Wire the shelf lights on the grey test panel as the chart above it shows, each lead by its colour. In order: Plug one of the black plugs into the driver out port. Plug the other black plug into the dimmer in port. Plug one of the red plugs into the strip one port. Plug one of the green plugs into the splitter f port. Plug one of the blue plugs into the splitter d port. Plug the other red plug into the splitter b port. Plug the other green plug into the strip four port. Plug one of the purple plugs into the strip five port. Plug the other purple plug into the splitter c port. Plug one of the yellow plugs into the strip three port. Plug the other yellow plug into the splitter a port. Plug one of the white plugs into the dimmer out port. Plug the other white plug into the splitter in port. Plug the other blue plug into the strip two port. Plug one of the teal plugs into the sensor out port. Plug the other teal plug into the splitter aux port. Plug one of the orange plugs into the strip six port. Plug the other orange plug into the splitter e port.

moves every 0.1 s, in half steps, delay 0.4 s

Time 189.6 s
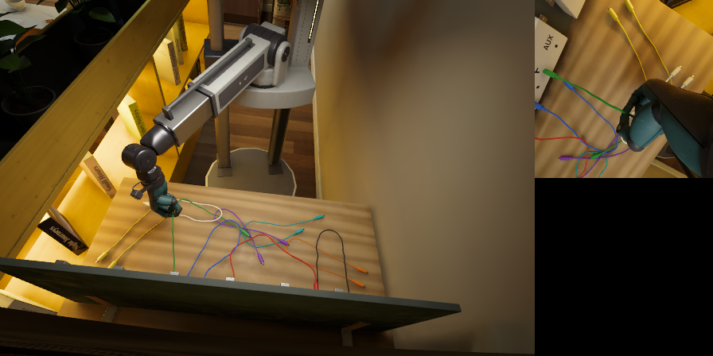C554 R448693349577557473441581504000t517542603i520550601m507532574r492528568l483530559e441641385

R497444520m500500499
R498442518
R499442515501498498500
R498440512
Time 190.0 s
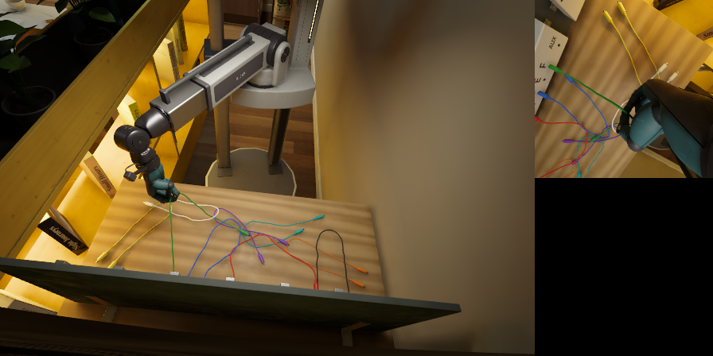C554 R448681356580554474445583504000t517542603i520550601m507533570r492528565l483531557e438632391

R499442510
R499446510
R499452510i504484486l501500500
R499458510i504484485
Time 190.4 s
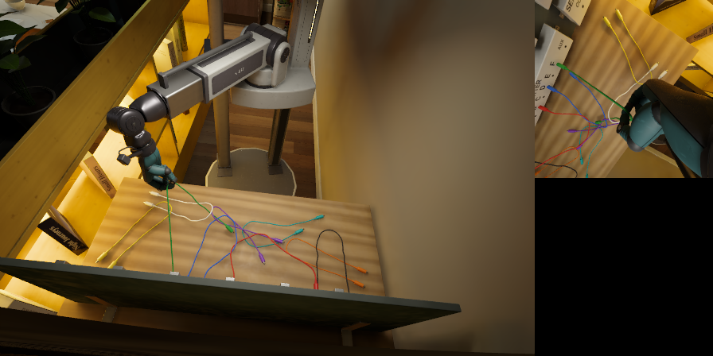C554 R447669359581553474446584504000t517542603i520550601m507533570r493529564l483531557e438622395

R499468510
R497476509r499500499
Rt504517487i504482484
hold
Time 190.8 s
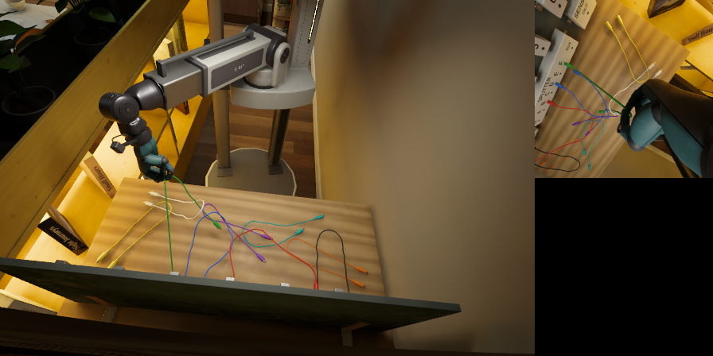C554 R447659360581553475446584504000t516543603i520551602m507533570r493529564l483531556e437613396

Rt504517486l500500501
Ri505480481
hold
hold
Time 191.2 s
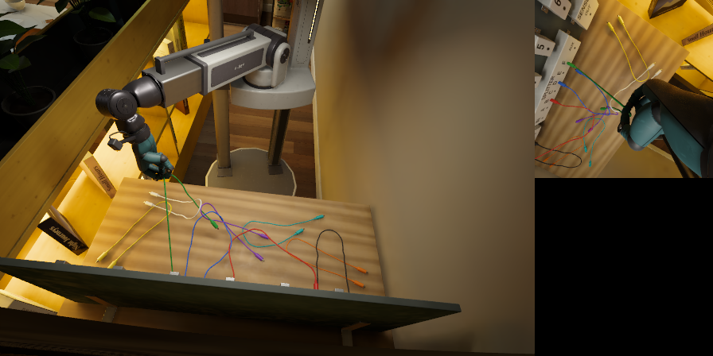C554 R448657359582552476447585504000t516544603i520552604m507533570r492529564l483531556e437611395

hold
hold
hold
hold
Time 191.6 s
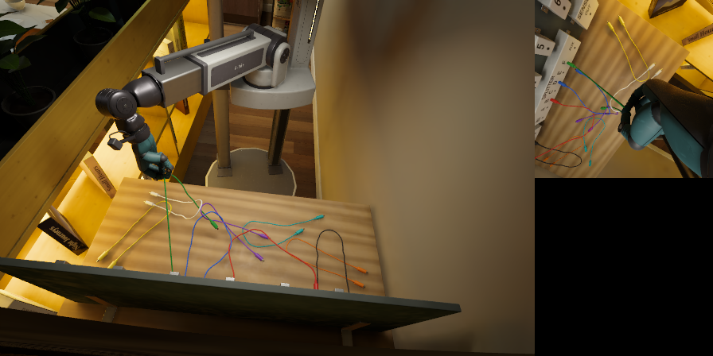C554 R448657360582552476447585504000t516545603i520553604m507532570r492529564l482531557e437611395

hold
hold
hold
hold
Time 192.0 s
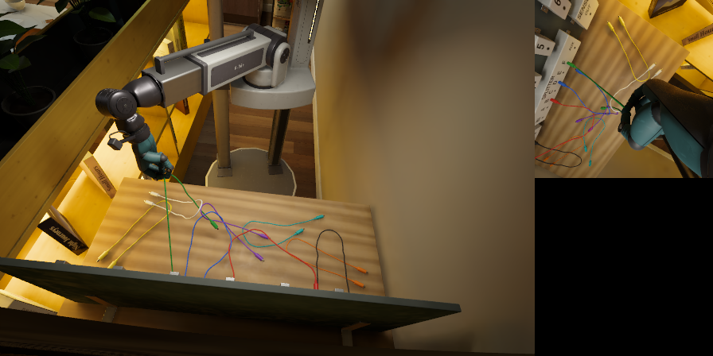C554 R448657360582552476447585504000t516545603i520553604m507532570r492529564l482531557e437611395

hold
R499488508
R501488503
R506486494
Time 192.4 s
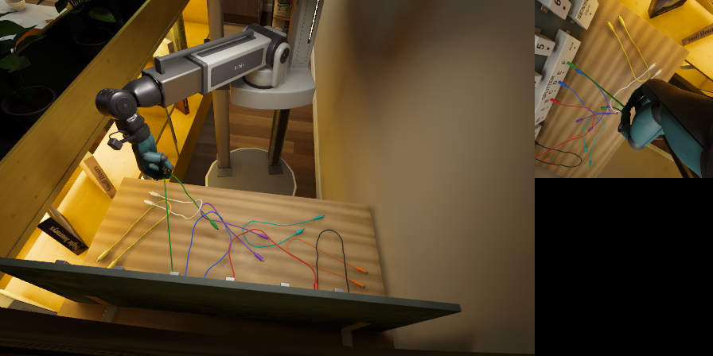C554 R448657360582552476447585504000t516545603i520553604m507532570r492529564l482531557e437611395

R512484483
R520482473497506501500
R526482467
R529484463497504503500i505481482
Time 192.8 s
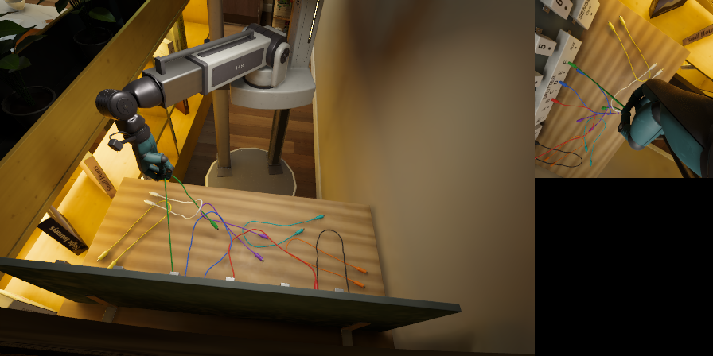C554 R448656359582552476447585504000t516545603i520553604m507532570r492529564l482531557e437610395

R532484462497504503500
R534486461497506501500
R534486461498506499500
R534484461496504501500
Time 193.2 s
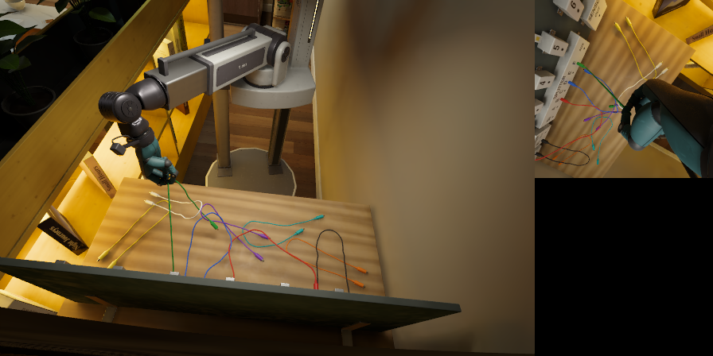C554 R453653352581552474447585504000t516544603i520552604m507532570r492529564l482531557e441608389

R534486461496504501500t505517487
R536488463498504499500
R532490467498504499500
R527492471497504501500
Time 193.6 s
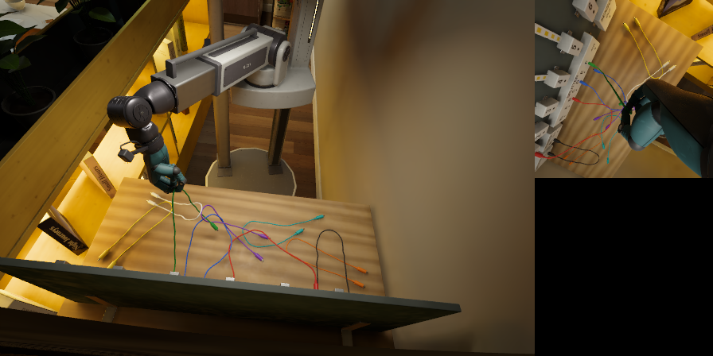C554 R460650344580552470446584504000t516544603i520552603m507532570r492529564l482531557e447606383

R520494477497504501500
R514496484498502499500
R508498490
R504498495
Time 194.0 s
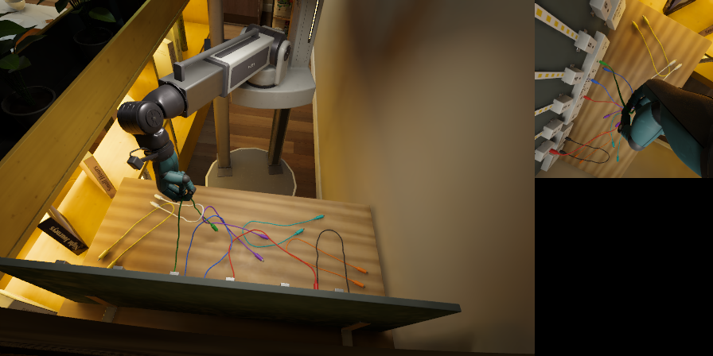C554 R467648336579552467446584504000t516544603i520552603m507532570r492529564l482531557e454604378

hold
hold
hold
hold
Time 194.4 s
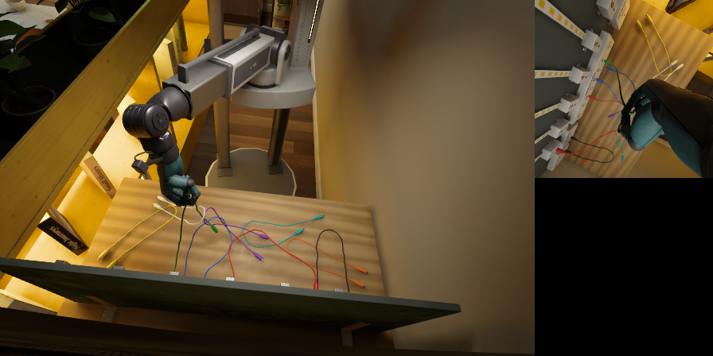C554 R470647333578552465446584504000t516544603i520552603m507532570r492529564l482531557e457603375

hold
hold
hold
hold
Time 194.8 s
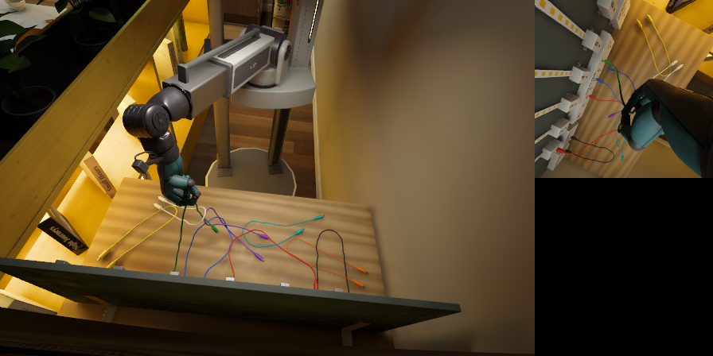C554 R470647333578552465446584504000t516544603i520552603m507532570r492529564l482531557e457603375

hold
hold
hold
hold
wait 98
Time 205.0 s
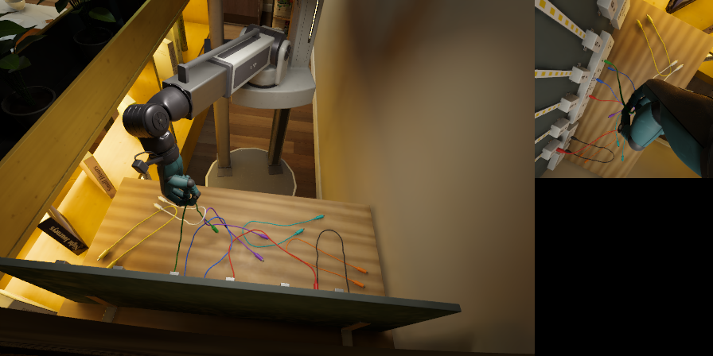C554 R470647333578551465446584504000t516544603i520552603m507532570r492529564l482531557e457603375

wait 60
R504498493498502499500
R508496484497504501500
R515494469496508501500
R521490456494510500500
R524488447491512501500
R526488441491514501500
R524488447491514501500
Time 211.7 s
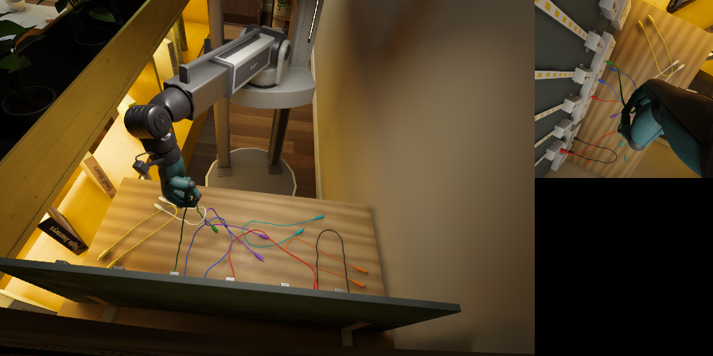C554 R471646331577551463446584504000t516544603i520552603m507532570r492529564l482531557e458603375

R518490458492512499500
R513494473494508500500
R507496485497506501500
R504496493
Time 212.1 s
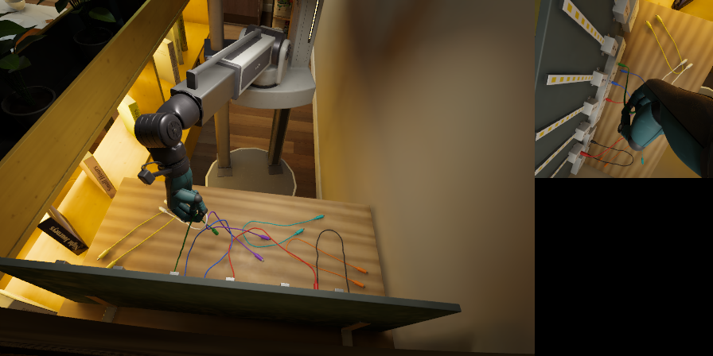C554 R476644320574549454446584504000t516544603i520552603m507532570r492529564l482531557e463602368

hold
R500498500
hold
hold
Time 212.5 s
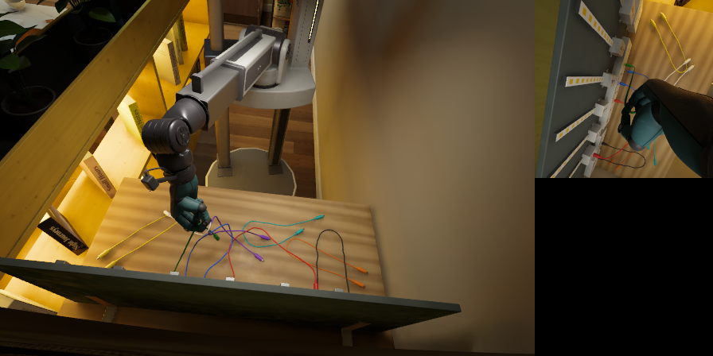C554 R478643313570547447446584504000t516544603i520552603m507532570r492529564l482531557e467602365

hold
hold
hold
hold
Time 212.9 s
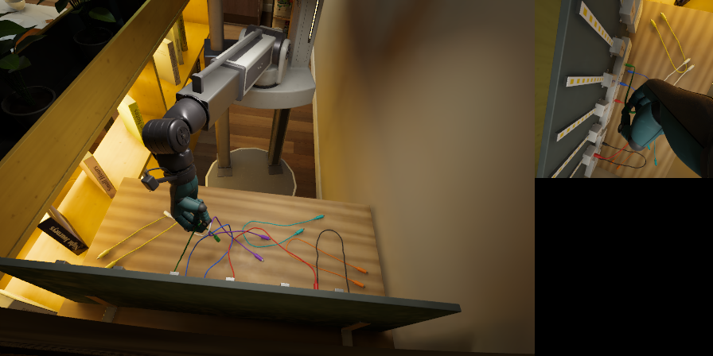C554 R479643313570547447446584504000t516544603i520552603m507532570r492529564l482531557e467602365

hold
hold
hold
hold
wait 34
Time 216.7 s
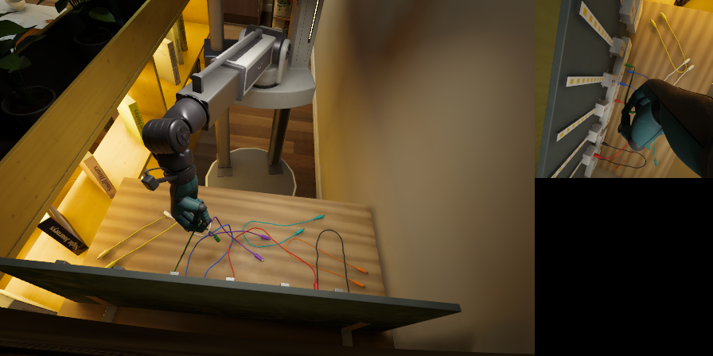C554 R479643313570547447446584504000t516544603i520552603m507532570r492529564l482531557e467602365

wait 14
R497502503500498500500
R492506510502496501500
R487512521504496501500
R479518531506494500500
R473526542506494500500
R471534547506496502500
R471538549508498503500
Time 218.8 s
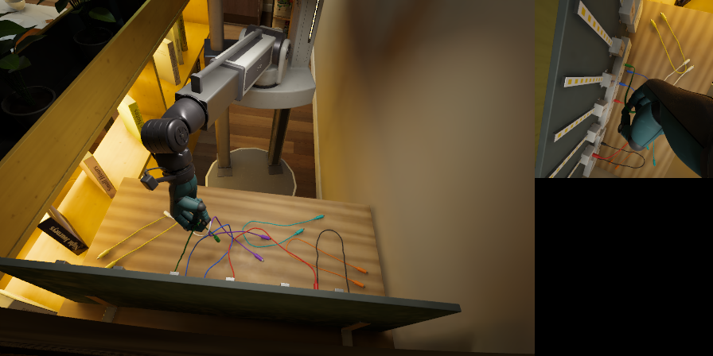C554 R478643314571548448446584504000t516544603i520552603m507532570r492529564l482531557e466602366

R473540550508502503500
R475544549508506503500
R478546547507510504500
R480546546506512506500
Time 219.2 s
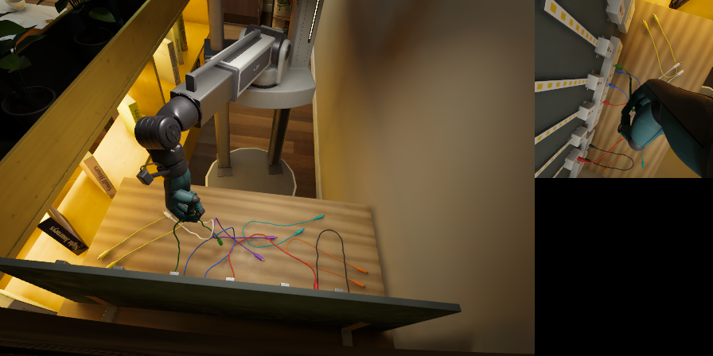C554 R473649323573550453446584505000t516544603i520551603m507532570r492529564l482531557e462606372

R482548547508516509500
R483548545508518509500
R485550544508520509500
R488550542507522511500
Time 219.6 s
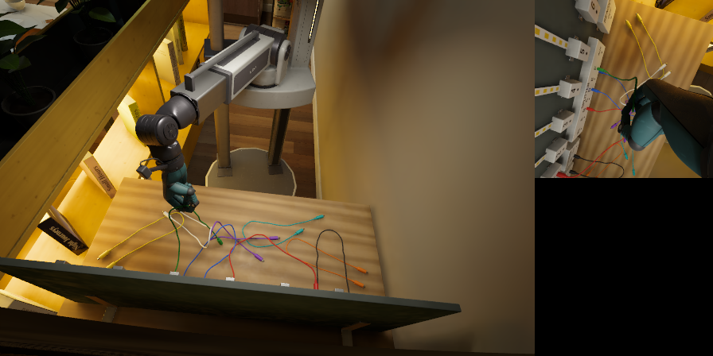C554 R467659334570553452445582512000t516544603i520551603m507532570r492529564l482531557e459613381

R488550540509522511500
R489552539509522511500
R492552537510524514500
R492552535511524516500
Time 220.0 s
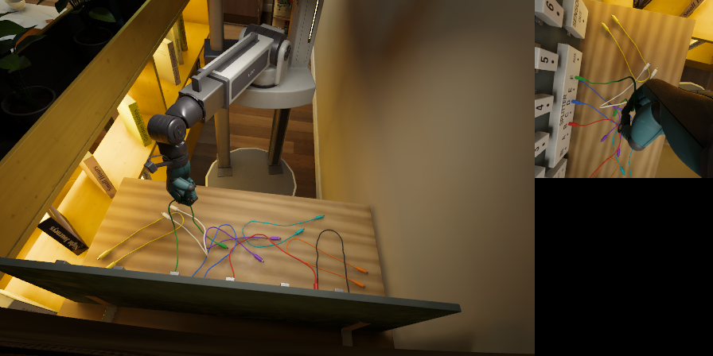C554 R463670345560560446442578523000t516544603i520551603m507532570r492529564l482531557e461620391

R493554533513524517500
R494552530515524518500
R495552528518524517500
R497552527520522517500
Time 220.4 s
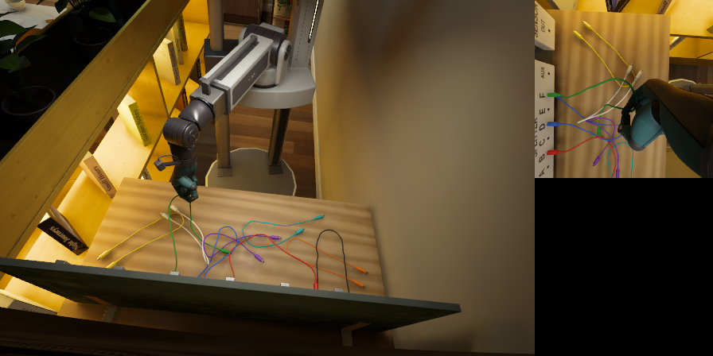C554 R460681353544568441441571538000t516544603i520551603m507532570r492529564l482531557e467628398

R497552522521522520500
R498550518521520520500
R499548516523518518500
R499548515524518517500
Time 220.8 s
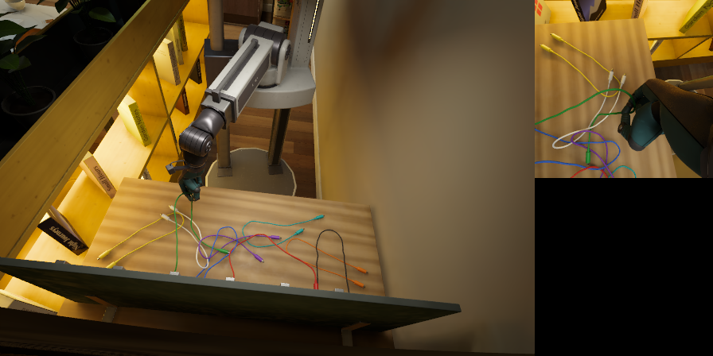C554 R458694361524578443441559556000t516544603i520551603m507532570r492529564l482531557e473637399

R500548513524516517500
R501544511525514515500
R499540508523514514500
R500532506519510513500
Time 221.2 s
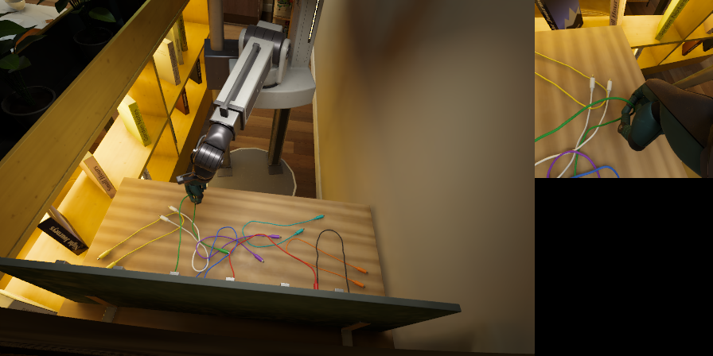C554 R456705366504589454444540572000t516544603i520551603m507532570r492529564l482531557e480646395

R501524504516508510500
R502516501511506506500
R500512500508502503500
hold
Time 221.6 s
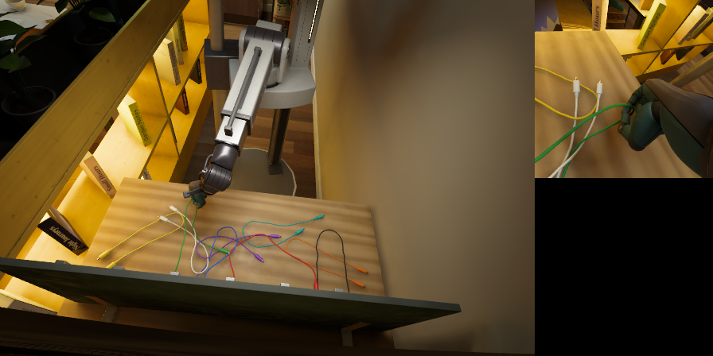C554 R456714369491594468449523583000t516544603i520551603m507532570r492529564l482531557e484657386

hold
hold
hold
R499504496511502506500i505482483
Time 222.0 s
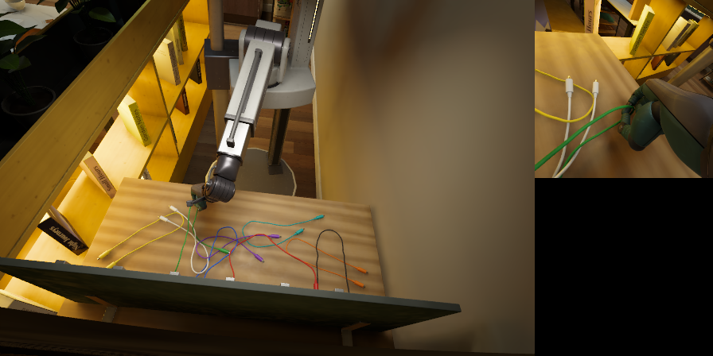C554 R456719371483596479452510587000t516544603i520551603m507532570r492529564l482531557e486662382

R501508492520502511500t503508495i502491491m500500503r500500503l501500502
R500506487523500512500t501489503i498511501m500501506r500501506l500501508
R499502489523500512500t499476505i496527503m500503514r499502512l500501512
R499496489525500513500t500474504i496528504m500502509l500501507
R500492487527500515500t499482503r499501507l500501504
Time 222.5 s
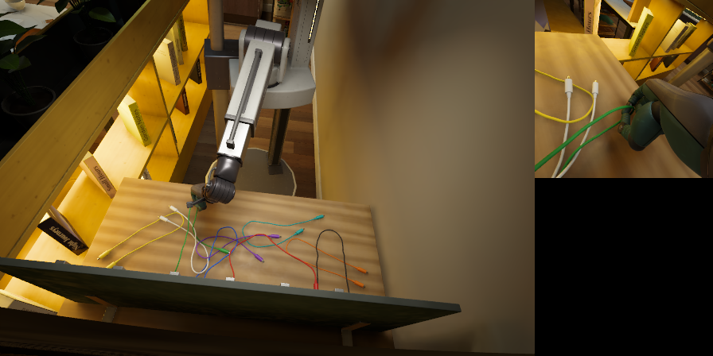C554 R455719371481597483452506588000t516544603i520551603m507532570r492529564l482531557e486663380

R500486487523500514500t500491500m499502506r500501503l500501502
R499480489520500511500l500501505
R499468489
R499458489504498501500l500500502
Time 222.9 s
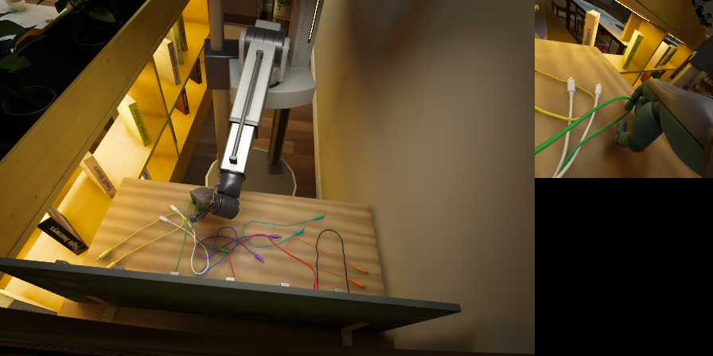C554 R455720369472596500453486587014t515525607i517573606m507534581r491530575l482531566e489669370

R497444491498492499500l500500501
R498434489494486498500
R499432489491482495500
R499436489488480492500
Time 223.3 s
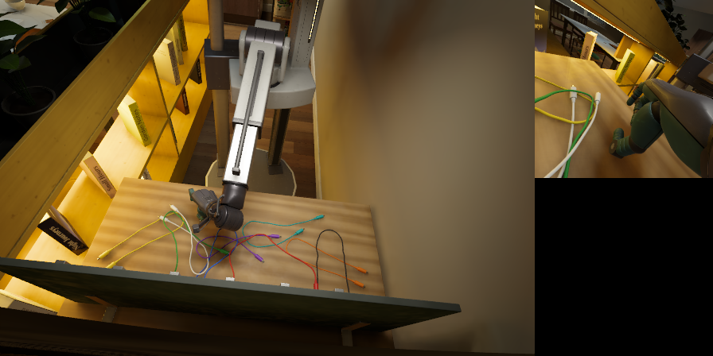C554 R455715367465593513454471584027t515516607i516580606m506536586r491532578l482532570e491670363

R498462493490486492500
R499488497
hold
hold
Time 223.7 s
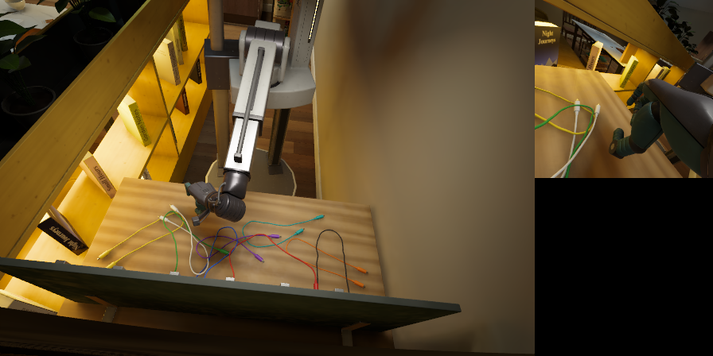C554 R454701365466594506446475580027t515516607i516580606m506536587r491532578l482532570e492657366

Rt501503499i500496499
Rt502506497i501493499
Rt502509497i501490499
Rt501510498
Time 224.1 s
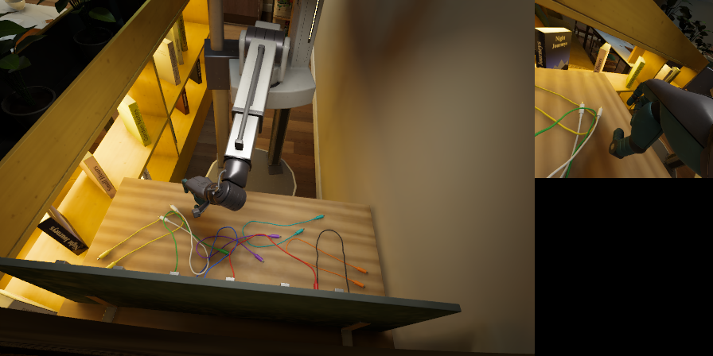C554 R454696364469595500440480578027t515516607i516580606m506536587r491532578l482532570e492650369

Rt500505499i501494498m500500499r500499498l501500500
Rt500499500i500499500m501500500r500500499l500500501
Rt500501500i500497500
Rm500500501
Rt500503500
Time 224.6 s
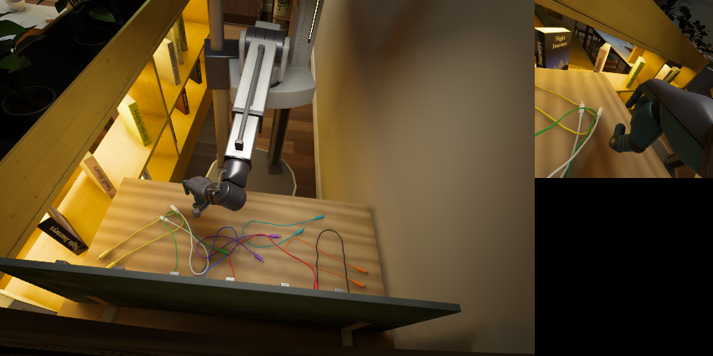C554 R454696364469595500440480578014t517524604i517571605m506536587r491532578l482532570e492651369

Rt500507497i501492497m500499498r500499498l501500499
Rt500500499i500499500m500501500r500499500l501501500
Rt500502499i500497499m500500499r500500499
R501494498t500498501i499503501m500501501r500500501
R503486497l500500501
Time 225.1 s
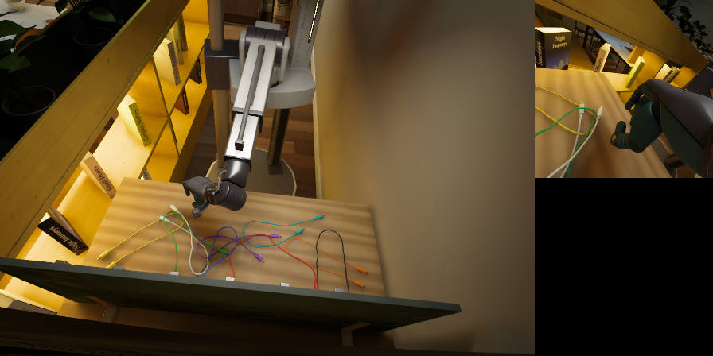C554 R454696364469595500440480578009t517527604i518568605m506536587r491532578l481532571e492651369

R506478494500490500500
R506472487496474501500i500501501r500500499
R500478481494460500500r500500499
R491494476492448499500
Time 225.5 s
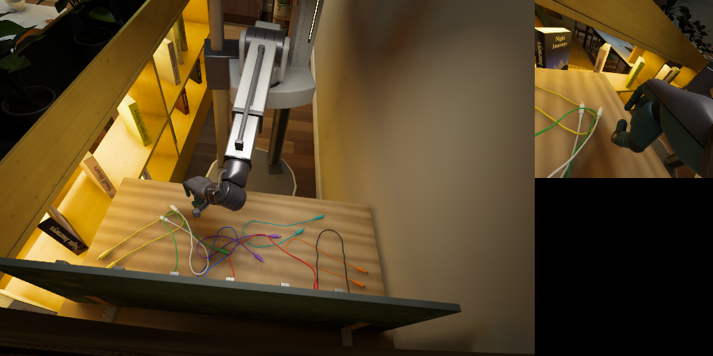C554 R455696364469595500440480578005t517530603i518565604m506536586r491531578l482532570e492650369

R486504472492440497500
R486508474492438497500
R486510474491438497500
R486510474491436495500
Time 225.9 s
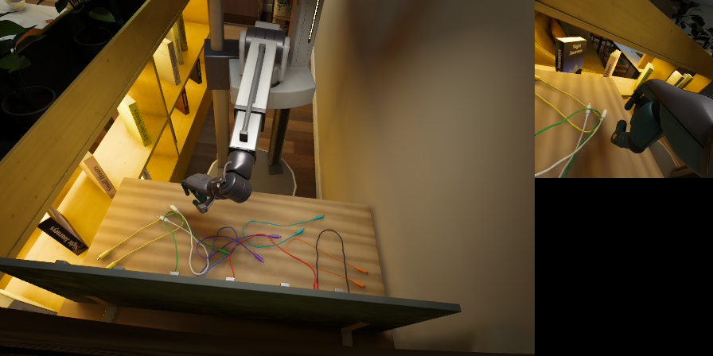C554 R455691361470595492428482567008t517529604i518567605m507537587r491531578l482532571e496645374

R486510474492438493500
R487510477492440493500
R488508479492440493500
R489508482494442492500
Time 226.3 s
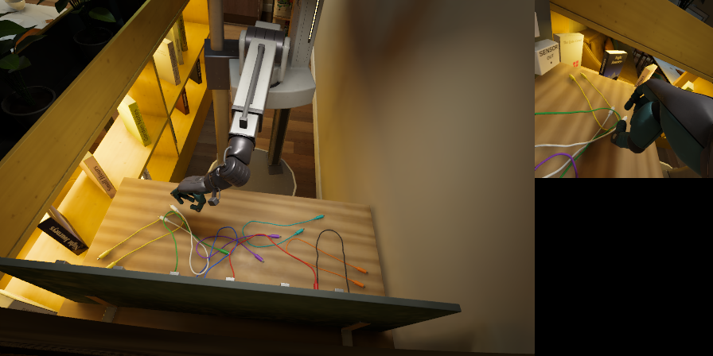C554 R453692355480595475405487529008t517529604i518567605m507537587r491531578l482532571e494645387

R489508484496446492500
R490506486496450494500
R492506491494454494500
R494506494496458492500
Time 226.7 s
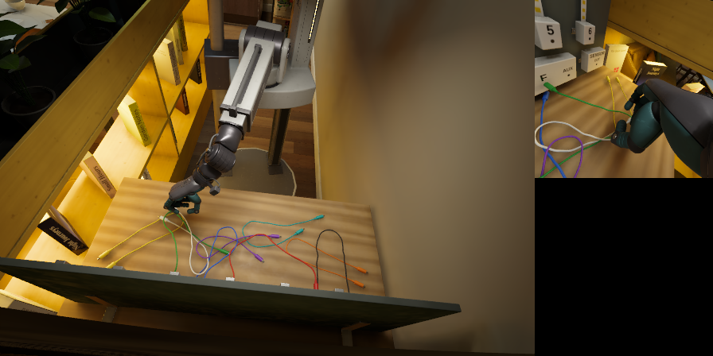C554 R451694349499594465402493484008t517529604i518567605m507537587r491531578l482532571e484646399

R494504492498460493500
R494504492498460493500
R494504494498464493500
R496504494500468494500
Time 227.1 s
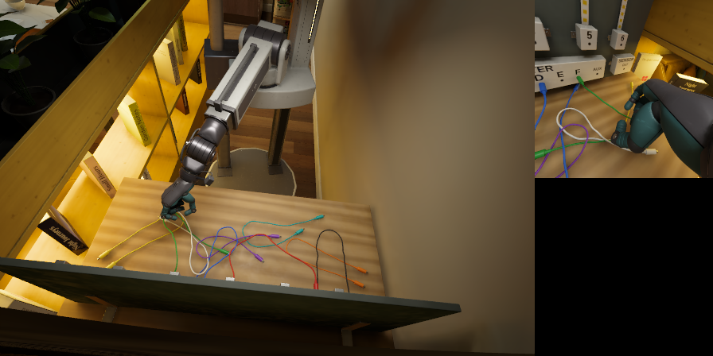C554 R450695347517592466415496448008t517529604i518567605m507537587r491531578l482532571e473647404

R497502495499476496500
R499500497499484497500
R498500499499492497500
R501502498
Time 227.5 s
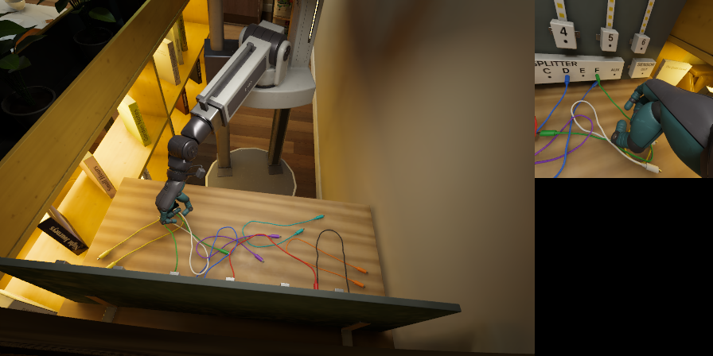C554 R449696346530591471433499426008t517529604i518567605m507537587r491531578l482532571e461648405

hold
hold
hold
R508502494502496501500
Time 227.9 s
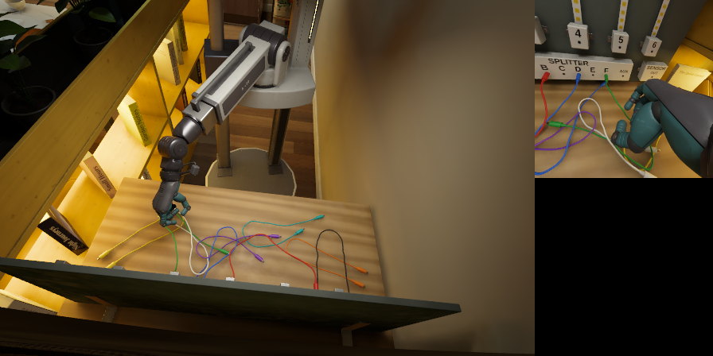C554 R449696346536590475444500417008t517529604i518567605m507537587r491531578l482532571e456648404

R519504487500494500500
R537506479498488499500
R552510471499482497500
R568516462499478497500
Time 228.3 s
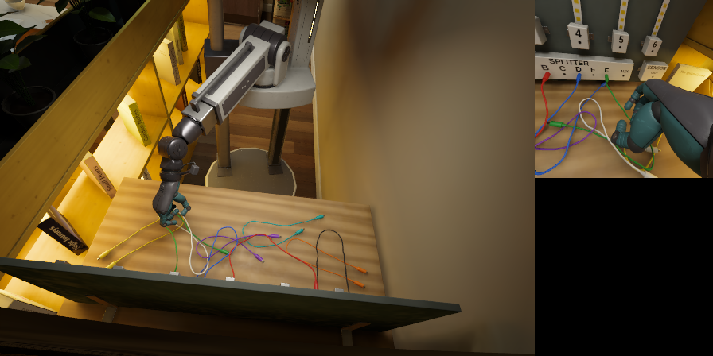C554 R449696345536590475444500417008t517529604i518567605m507537587r491531578l482532571e456648404

R578522457499474497500
R577532459499474496500
R567542464499476496500
R549544472499484497500
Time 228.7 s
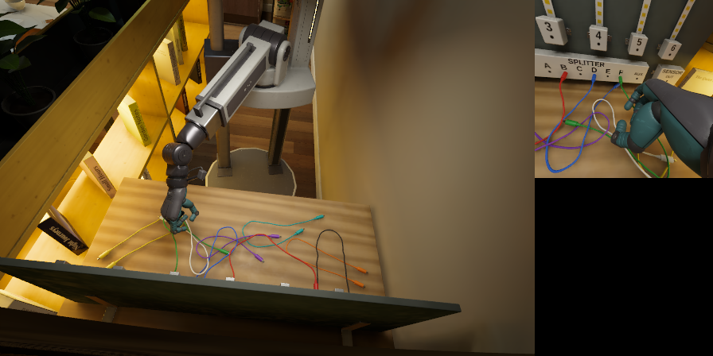C554 R459698340540589479453500411008t517529604i518567605m507537587r491531578l482532571e459650400

R533540484500492500500
R520530492
R512520496
hold
